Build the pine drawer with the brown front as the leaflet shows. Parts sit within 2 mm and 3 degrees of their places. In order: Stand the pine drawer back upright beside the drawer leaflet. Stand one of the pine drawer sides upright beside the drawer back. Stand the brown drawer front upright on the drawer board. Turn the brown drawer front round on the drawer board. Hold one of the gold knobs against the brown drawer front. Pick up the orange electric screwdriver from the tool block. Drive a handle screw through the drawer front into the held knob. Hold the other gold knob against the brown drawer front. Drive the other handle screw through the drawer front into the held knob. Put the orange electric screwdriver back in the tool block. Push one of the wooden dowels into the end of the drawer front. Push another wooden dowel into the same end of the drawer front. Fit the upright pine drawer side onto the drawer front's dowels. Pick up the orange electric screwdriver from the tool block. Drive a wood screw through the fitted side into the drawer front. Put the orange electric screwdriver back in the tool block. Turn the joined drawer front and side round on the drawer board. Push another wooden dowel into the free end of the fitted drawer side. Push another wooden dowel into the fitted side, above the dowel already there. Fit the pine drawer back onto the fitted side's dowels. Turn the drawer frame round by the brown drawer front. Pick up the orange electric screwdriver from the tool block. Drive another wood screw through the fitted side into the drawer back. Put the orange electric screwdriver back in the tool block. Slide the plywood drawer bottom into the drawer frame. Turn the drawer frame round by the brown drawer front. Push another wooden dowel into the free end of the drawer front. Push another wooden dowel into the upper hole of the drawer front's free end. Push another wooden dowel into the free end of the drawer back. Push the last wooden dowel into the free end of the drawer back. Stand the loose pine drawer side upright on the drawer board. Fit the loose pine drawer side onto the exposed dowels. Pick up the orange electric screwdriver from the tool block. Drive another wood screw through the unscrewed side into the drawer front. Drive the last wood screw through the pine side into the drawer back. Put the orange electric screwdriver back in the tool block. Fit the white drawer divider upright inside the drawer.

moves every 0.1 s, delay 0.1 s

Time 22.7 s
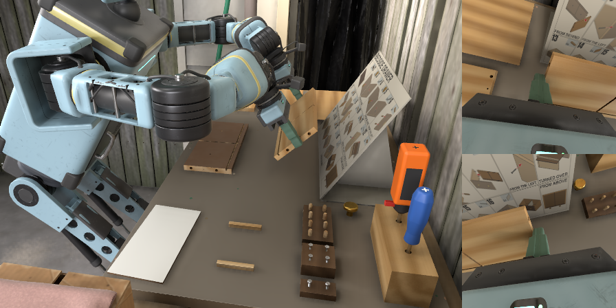C527 R543610466557582489481500402000e480560404 L558610548558581491482502402000e496568624

R507493500498499484500 L505494491496501485500
R507494500498499485500 L505495491496502485500
R507495501499499485500 L505496491496502485500
R506497501499499485500 L505497491496501485500
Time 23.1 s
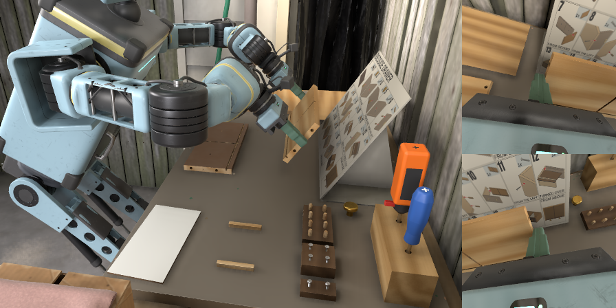C527 R546608465573567485480500402000e479562402 L561608547574566487482501402000e494571626

R506497500498499485500 L505498491496501485500
R506497500498499484500 L505498491496502486500
R506497501499498484500 L505498491497502486500
R506498501499498485500 L504498491497502485500
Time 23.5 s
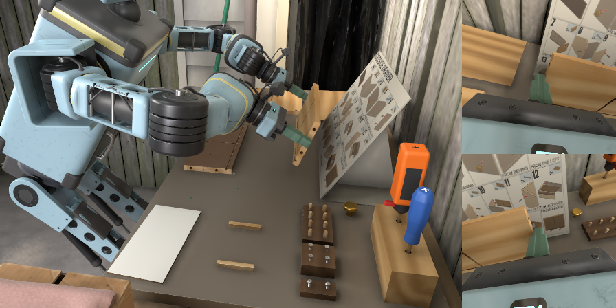C527 R548608463585549482480500402000e478566401 L564607545586549485482501402000e493576626

R506498500498499485500 L504499491496502485500
R506498501498499485500 L504499491496501485500
R506500501498498485500 L504501491497501485500
R506504501498498485500 L504504491497502486500
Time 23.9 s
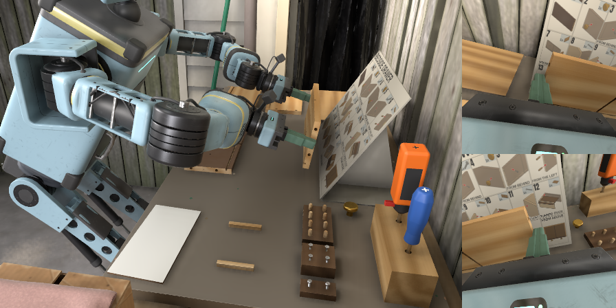C527 R551608461594529481480500402000e478571401 L566607543595528484483501401000e492583625

R503511502499498490500e502512504 L502511492498502490500
R501516504500498495500e503510505 L500517494499502495500e499512496
R500514505 L498515495499502498500e500507497
R500510505 L498511495
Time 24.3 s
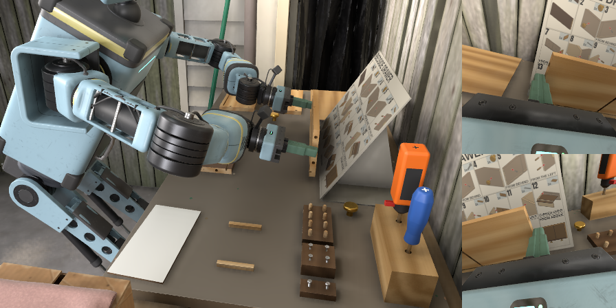C527 R552613460597518481480500402000e478576402 L568613542597517483483501402000e492590624

R500508505 L498509495
R500507505 L498507495
L498504495
R500503505
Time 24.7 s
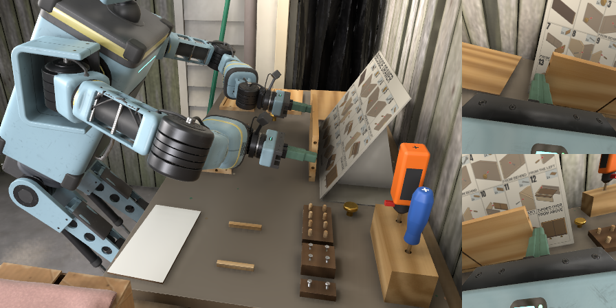C527 R552616460597517481480500402000e479578403 L567615542597516483483501402000e491592623

hold
hold
R500503502 L499505498
R499503500 L500504501
R499503497 L500504503
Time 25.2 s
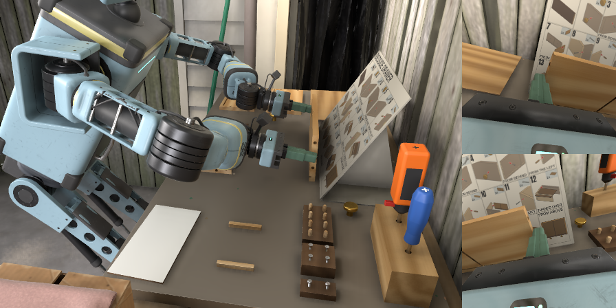C527 R552616460597517481481501402000e478578402 L567616542597516482482500402000e491592624

R497500494 L499500507
R489495494 L489494510
R480490498 L480486514501499501500
R477489506501501505500 L484477521504497505500
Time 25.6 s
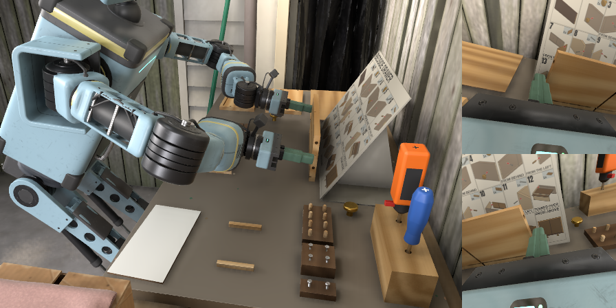C527 R549616458597517482482501402000e476578400 L564615545597517481481500402000e489591627

R479492515503501511500e505489504 L495471528508494510500
R486497525504501518500 L506467533512491514500
R492502531505501522500 L513465535514490516500
R495504535505501524500 L514467538515489519500
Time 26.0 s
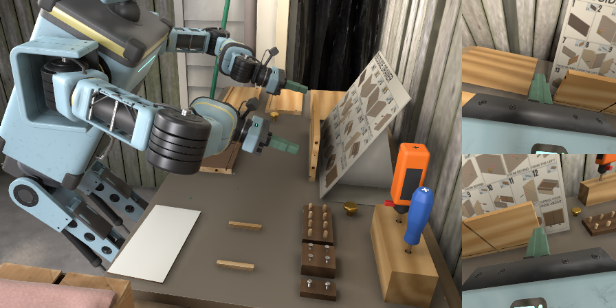C527 R541613466591536482480502402000e478574401 L563602558594533495490512401000e487580633

R495504536505501524500 L512471541515489522500
R494503536506501524500 L506481541514490524500
R493502535506501525500 L501489540512490526500
R492502535505501525500 L496498538510492528500e503478495
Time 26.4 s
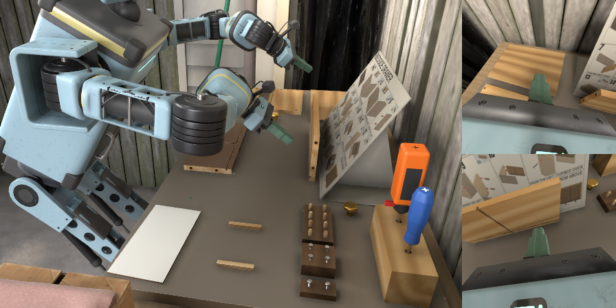C527 R539614481573567486478503402000e486571413 L568591575578560518498531405000e489565633

R492502536505501524500 L492502535508493529500
R492502537506501524500 L487504530505495530500
R491502536506501524500e512498534 L484507524501497530500
R491501535506501524500e510498533 L481515517496499530500
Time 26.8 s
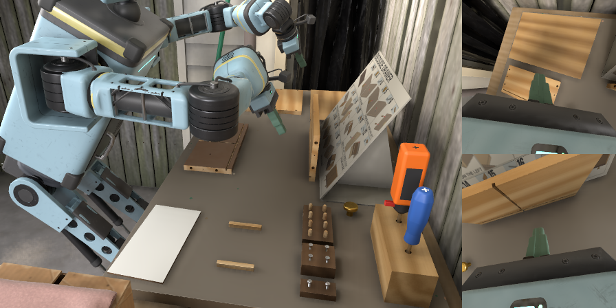C527 R536615497544589491475503403000e492570426 L564592589544584531491539408000e490558631

R491499536506501524500 L479526510493500529500
R491499537506501524500 L480539503490502527500
R491499536505501524500 L481549499487503524500
R491498536505501524500 L482553497486503522500
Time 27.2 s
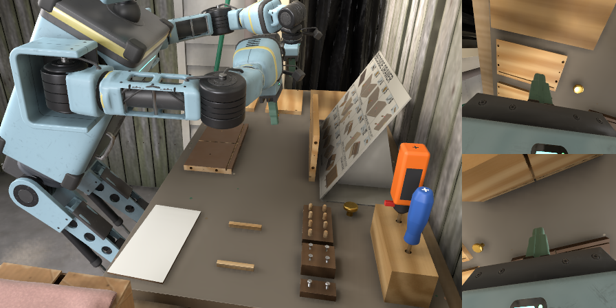C527 R532614513510600499473502404000e496570441 L555605593506598520477521405000e492561629

R492498534505501522500 L485549496487503518500e502521498
R495499521503501514500 L491531496492502511500
hold
R500500499501500500500 L499500499499500500500
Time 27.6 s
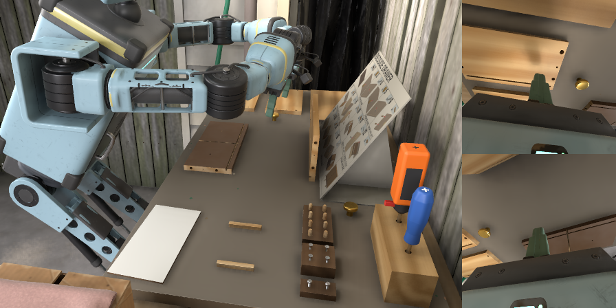C527 R530613524483598505471500404000e497571458 L550622592484599505471500404000e492569628

R500500499
hold
hold
hold
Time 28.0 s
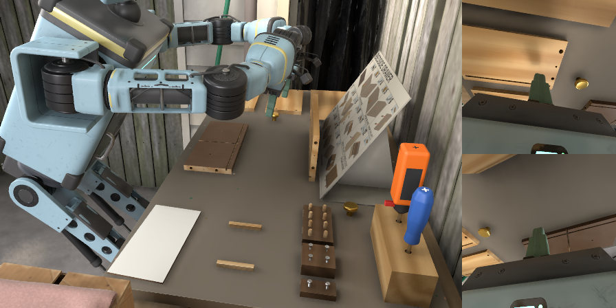C527 R529613524484599506472501404000e497572458 L550622592484599505471500404000e492569629

hold
B499501500
B497504501
L500500500 B495510503
B492516506
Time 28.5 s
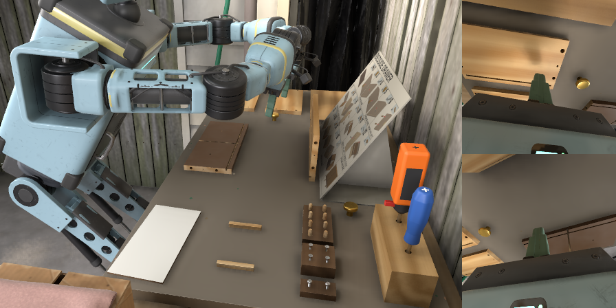C527 R529613525484599506472501404000e497572458 L549621593484599505471500404000e492569629

B489522507
B486527508
B484531509
B483534511
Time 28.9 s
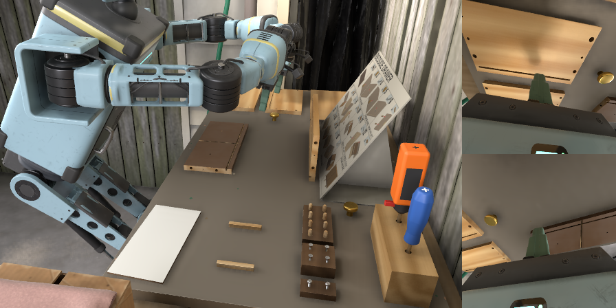C527 R525613538484599505474501403000e494572469 L543621606484599504473500404000e486569640

B482535511
B481535511
B482535511
B483533510
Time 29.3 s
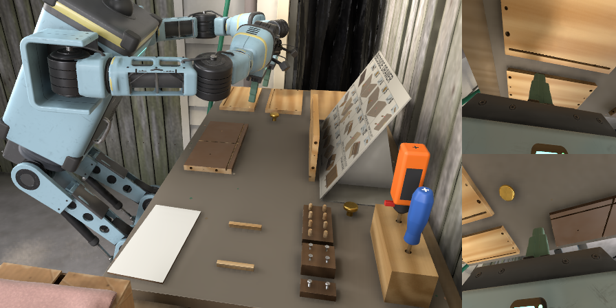C527 R517613558484599505477501403000e489572488 L533622627484599504477500403000e475569658

B484531509
B486527509
B488523508
B491517506
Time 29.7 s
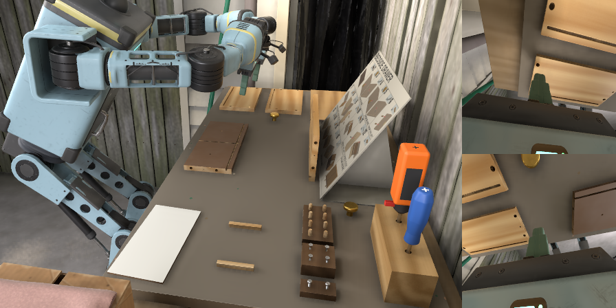C527 R510613575484599504480501402000e484572505 L525622644484599503479500402000e465569675

B494512503
hold
hold
hold
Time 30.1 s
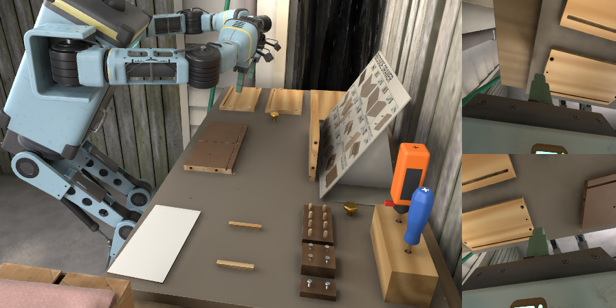C527 R508613581484599504481501402000e482572511 L522622650484599503480500402000e461569681

hold
hold
R499515507499500499500 L499500504
R499529511 L498500506500499500500
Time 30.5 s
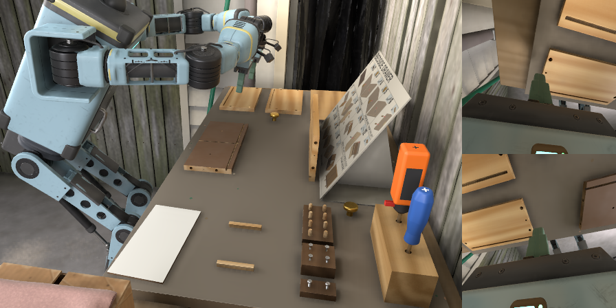C527 R508614580484599504481501402000e482572511 L522621649484599503480500402000e461569681

R499523509 L498501505
R500508503
L500500500
hold
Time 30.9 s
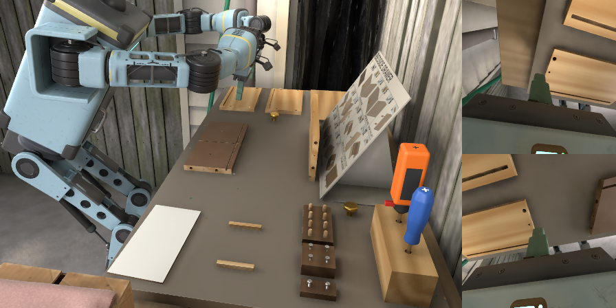C527 R508622583484599503481500402000e481576514 L521622651484599503481500402000e460570682

L500500500
hold
R500506500 L499505500
R500516501 L498516499
R500522502500499501500 L497522499500501500500
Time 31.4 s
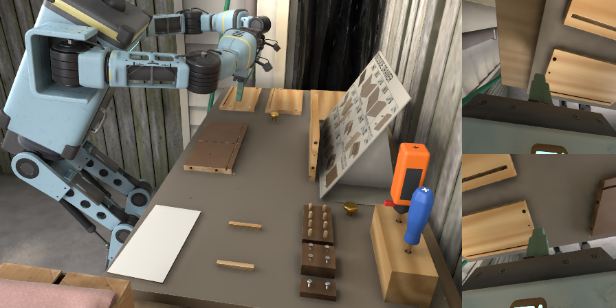C527 R508623583484599503481500402000e481576514 L521623651484599503481500402000e460570682

R500522502 L498521499
R500518501 L499517499
R499514500 L499513499
R500508501 L499508499
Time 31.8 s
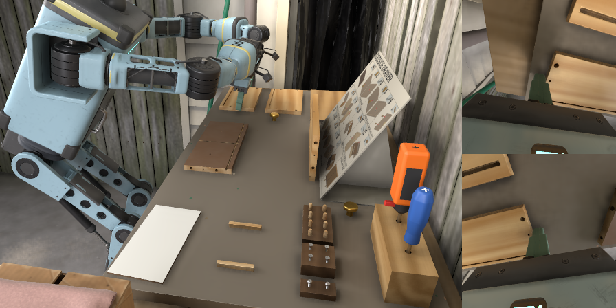C527 R508632584483599503482500402000e480581515 L520632651484599503480500402000e460574682

R501503504 L499504497
R501501505 L499501495
R500500505 L499500494
R501500504 L499500495
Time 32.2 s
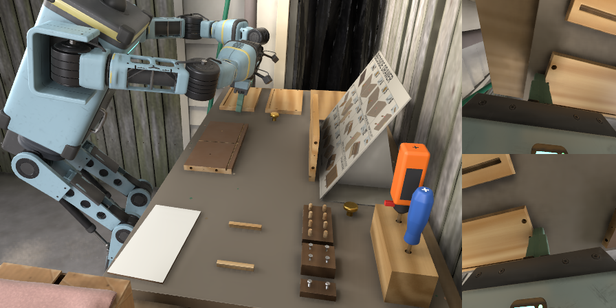C527 R508633585483599503481500402000e480582516 L520633650484599504480500402000e460575682

hold
R500500504
hold
hold
R500489504501500499500 L500488494498501499500
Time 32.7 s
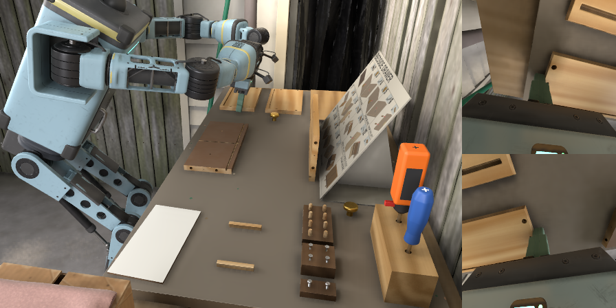C527 R508633585483599502481499402000e480581517 L520633650484599504481501402000e460575682

R501478503501500497500 L501477494498501497500
R502474501500500492500e504482493 L502475492497500492500
R503479499500500487500 L502480490496500488500e488490513
R503483499499500485500 L503483489496501486500
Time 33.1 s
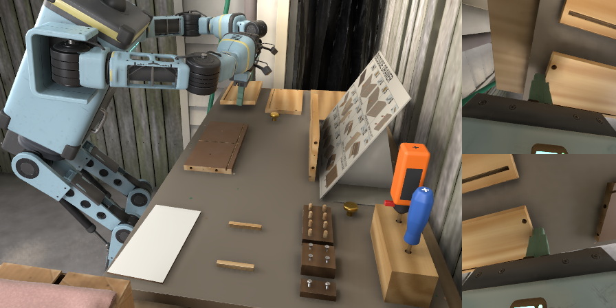C527 R509626584491600500481498402000e481577516 L521626649493600503481502402000e458572684

R503485499499500485500 L503485489496501486500
R504486499499500485500 L503486489495501486500
R504486498499499485500 L502487489495501486500
R504486498499499485500 L502487489495501486500
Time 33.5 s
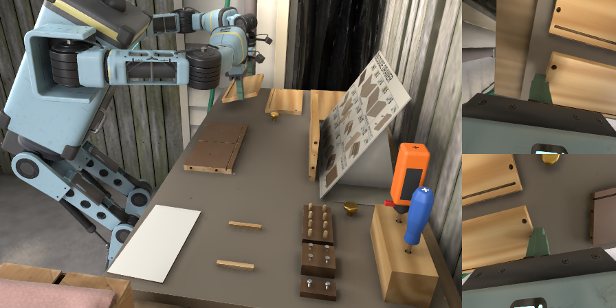C527 R511620582512599496481499402000e482572511 L522620646514599499481502402000e452570690

R503486499499500485500 L503486489495501485500
R503486499499500485500 L503487489495501485500
R503487498499499485500 L502487489496501485500
R503487498499499485500 L502488489496501486500
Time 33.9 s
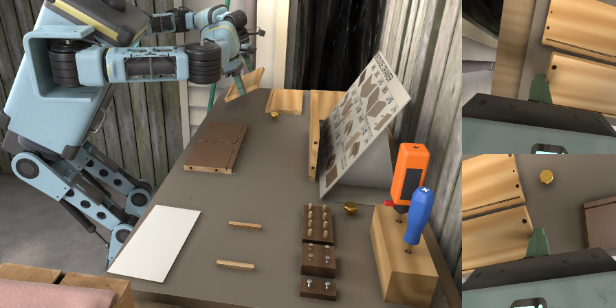C527 R512615579533594492481499402000e483568508 L523615644535594495481502402000e446570695

R503488498499499485500 L502489489495501486500
R503488499499499485500 L502490489495501486500
R503490499499499485500 L502490489496501485500
R503491498499499485500 L502491489496501485500
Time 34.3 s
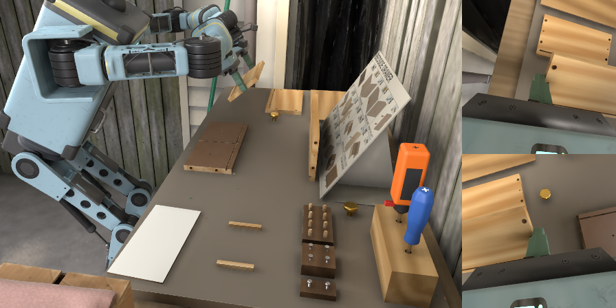C527 R514611577552584489481499402000e483564507 L525610642553584491482502402000e440571698

R503491498499499485500e499488501 L502492489496502485500
R502492498499499485500e499490503 L502493489496502485500
R502493499499499485500 L501494489496502485500
R502495498499499485500 L501496489496501486500
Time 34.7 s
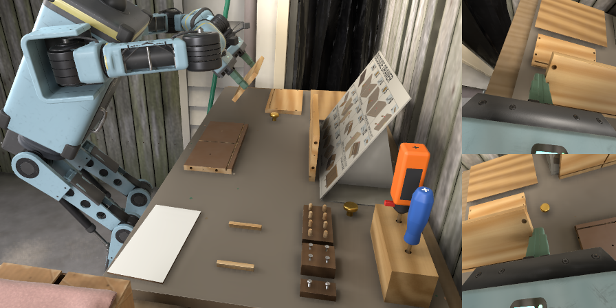C527 R515608575569571486481499402000e482560506 L526608639570570488482502402000e435572701

R503494498498499485500 L502495489496501486500
R502496498498499485500 L501496489496502485500
R502496499498499485500 L501496489496502485500
R502496499499498485500 L501496490496502485500
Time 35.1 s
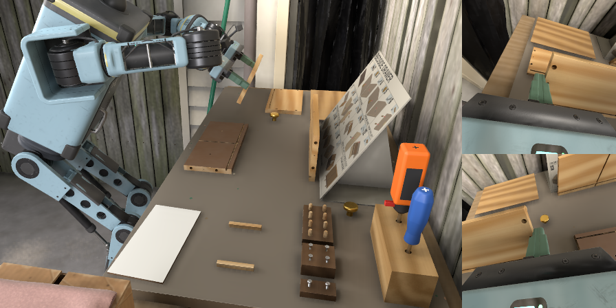C527 R516607572582554483480499402000e482559508 L527606637584553486483501402000e431575702

R502496498499498485500 L501496489496502485500
R502496498498499485500 L501496489496502485500
R504494498498499485500 L502495488497502485500
R508490497498499485500 L507491487497502486500
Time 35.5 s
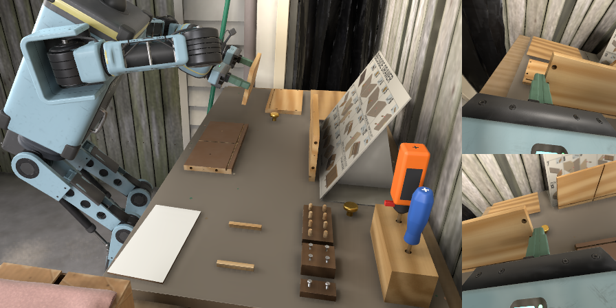C527 R517605570592535482480499402000e482559510 L528605635593533484483501401000e428579703

R514484495498498486500 L512484486496502487500e511509493
R523475495499498489500 L520475485497502490500e518502492
R530467494500498494500 L527467484499502494500e525498489
R533464493500498497500 L530464483
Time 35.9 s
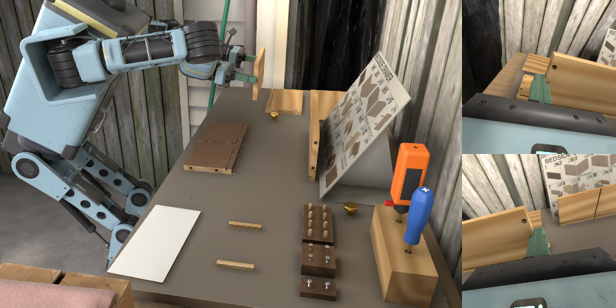C527 R525598566597518481481500402000e482556509 L535597631597517484483501401000e432583700

R533464492 L529464482499501499500
R531468486500497500500 L526467476499500499500
R528472478501496500500e495480468 L522472467500500500500
R523480468501495500500e493482461 L515480457500500500500
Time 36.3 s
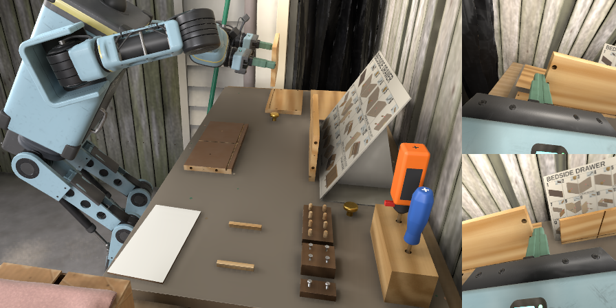C527 R539584560597517482482499402000e481547500 L548584625598516485485500401000e445580694

R517488462500495499500 L509487451500499500500
R512495459500495500500 L503494448500499499500
R510497457500495500500 L500497447499499499500
R508498457500494500500 L499499446499499500500
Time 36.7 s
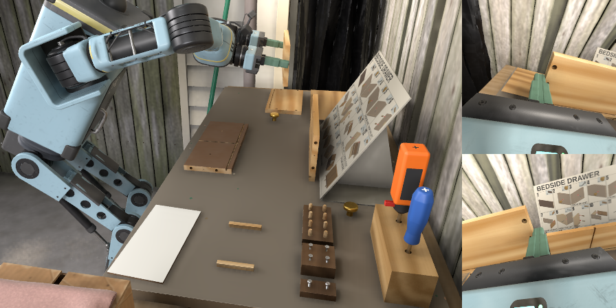C527 R546580541598517487487500401000e477542482 L552579607598516490490501401000e459581681

R508498457501494499500 L499499446500499500500
R508499457501495499500e480500456 L499498446500499499500e527500455
R508499457500495500500e478500460 L499499446500499500500
R508499458500495500500e476503460 L498499447500498500500
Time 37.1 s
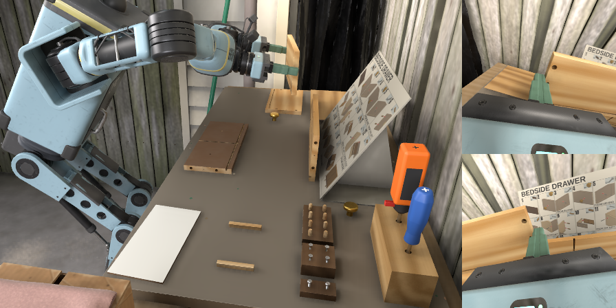C527 R549580521598517492492500400000e470542462 L552579587599516495495501400000e471583664

R507501458500494500500e474506461 L497501447499498500500
R502507459500494500500e472516459 L492506448499499499500
R495512462500495500500e472524461 L486513451500500499500
R485522471500496500500 L479522460500500500500
